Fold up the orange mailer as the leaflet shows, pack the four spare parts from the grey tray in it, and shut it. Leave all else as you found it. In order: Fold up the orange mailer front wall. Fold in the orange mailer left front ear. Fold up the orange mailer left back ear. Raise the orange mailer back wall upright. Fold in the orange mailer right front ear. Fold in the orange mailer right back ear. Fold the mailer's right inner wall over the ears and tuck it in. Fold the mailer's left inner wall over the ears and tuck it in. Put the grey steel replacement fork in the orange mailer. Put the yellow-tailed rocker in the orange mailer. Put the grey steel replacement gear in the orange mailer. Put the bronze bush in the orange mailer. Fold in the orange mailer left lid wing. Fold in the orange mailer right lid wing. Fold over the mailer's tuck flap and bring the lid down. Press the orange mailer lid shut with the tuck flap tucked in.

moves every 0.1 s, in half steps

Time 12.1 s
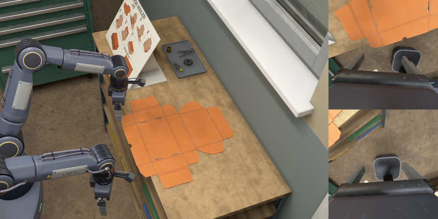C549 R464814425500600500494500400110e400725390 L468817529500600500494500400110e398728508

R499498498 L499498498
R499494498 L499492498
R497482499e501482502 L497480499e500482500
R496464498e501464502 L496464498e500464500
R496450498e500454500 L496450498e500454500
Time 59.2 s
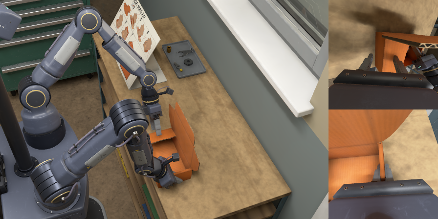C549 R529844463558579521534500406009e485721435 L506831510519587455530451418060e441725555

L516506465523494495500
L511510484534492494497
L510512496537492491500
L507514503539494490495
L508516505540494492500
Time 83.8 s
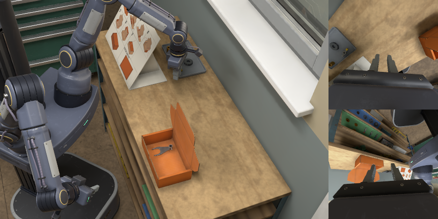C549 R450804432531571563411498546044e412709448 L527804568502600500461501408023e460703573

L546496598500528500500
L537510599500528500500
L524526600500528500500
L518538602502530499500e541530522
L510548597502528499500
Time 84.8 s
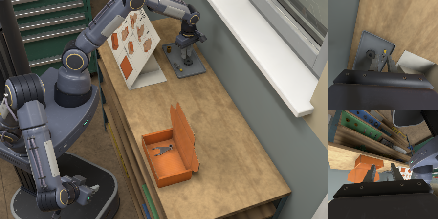C549 R450804432531571563411498546044e412709448 L539822620499600499421499439023e480722590

L483528538502520499500
L467508485502512499500
L468516463
L479532473
L493528488
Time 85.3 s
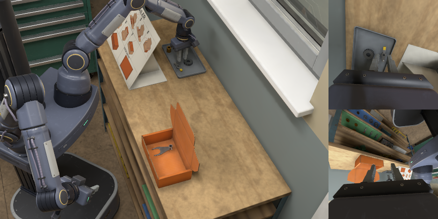C549 R450804432531571563411498546044e412709448 L533830621500600500415500448023e480722591

hold
L497498499
hold
hold
L497498499
L496498498
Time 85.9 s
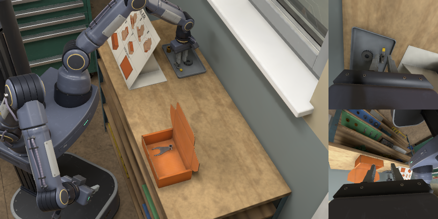C549 R450804433531571563411498546044e412709448 L533831621500600500415500448023e480723591

hold
hold
hold
L497518499
L497538499
L498550501
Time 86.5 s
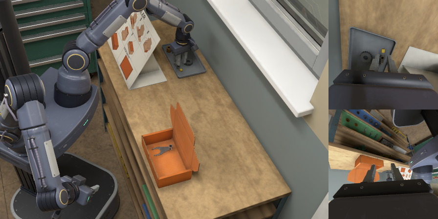C549 R450804432531571563411498546044e412709448 L533836620500600500415500448023e482725592

L498546501
L497540499
L497530499
L497516499
hold
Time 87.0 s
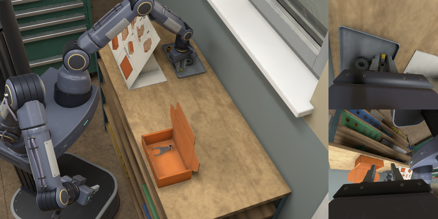C549 R450804433531571563411498546044e412709448 L533845620500600500415500448023e486730593

hold
L500496500500500500478
L500498500
hold
hold
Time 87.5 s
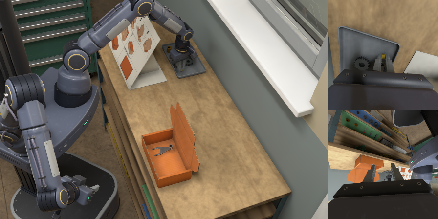C549 R450804433531571563411498546044e412709448 L533845620500600500415500448010e486730593

hold
hold
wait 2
L497470499
L500442496e482470485
L513422478e478462476
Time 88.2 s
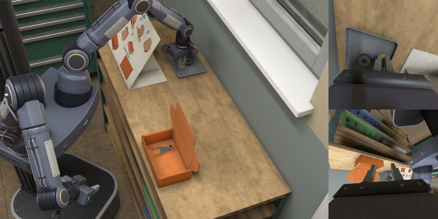C549 R450804433531571563411498546044e412709448 L534838620500600500415500448009e484727592

L523420458e481466469
L526424435500502500500e482466462
L518434419
L498440408500502500500
L478442406500504500500
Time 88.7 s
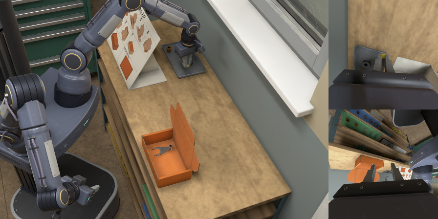C549 R450804432531571563411498546044e412709448 L538820600500600500414500449009e477717582

L467442408
L467442408498504501500
L467444408498506501500
L466444406
L467442408500504500500
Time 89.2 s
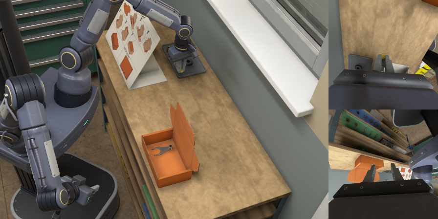C549 R450804432531571563411498546044e412709448 L529805575500600500412500453009e463706577

L467442408500504500500
L468442405500506500500
L467444408
L467444408498504501500
L467442408498504501500
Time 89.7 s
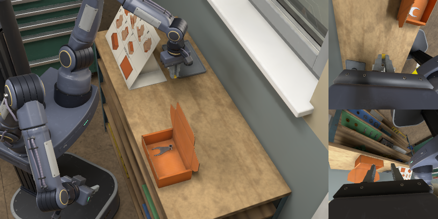C549 R450804432531571563411498546044e412709448 L521790550500600500410500456009e454701576

L469442407500504500500
L466444406500504500500
L460450407500504500500
L453460412498506501500
L437484419e485494479
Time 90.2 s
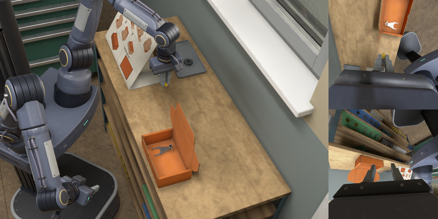C549 R450804432531571563411498546044e412709448 L511777526500600500408500460009e450699572

L424512429500504500500
L425536431500504500500
L442554432500504500500
L477566427500504500500
L507572423498506501500
